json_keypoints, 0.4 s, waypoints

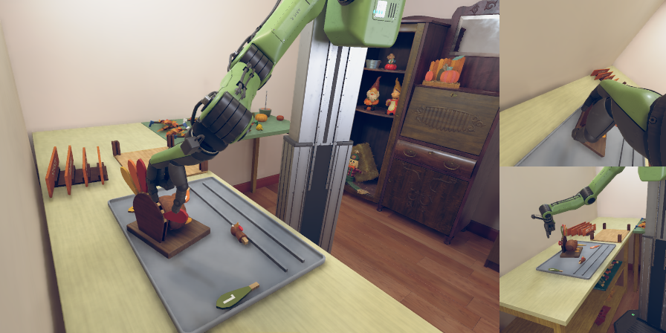R 357 -607 208, -1 -12 -99, -74 -67 9, 26, tips 15 19 124, 15 75 126, 6 44 74, -10 40 66. Base. Camera 883 -602 495, -88 28 -37, 28 96 6
{"arm": {"points": [357.9, -592.3, 327.2, 373.6, -591.4, 206.0, 340.1, -622.0, 210.0], "thumb": [15.3, 18.7, 124.4], "index": [15.1, 75.0, 125.6], "middle": [6.1, 43.6, 73.9], "ring": [-10.3, 40.4, 65.9]}, "base": [0.0, 0.0, 0.000]}

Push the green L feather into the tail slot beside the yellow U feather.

{"arm": {"points": [417.6, -526.7, 353.8, 425.3, -502.5, 234.4, 382.4, -516.1, 237.4], "thumb": [15.4, 18.6, 124.4], "index": [15.0, 75.0, 125.5], "middle": [6.1, 43.6, 74.0], "ring": [-10.3, 40.3, 65.4]}}
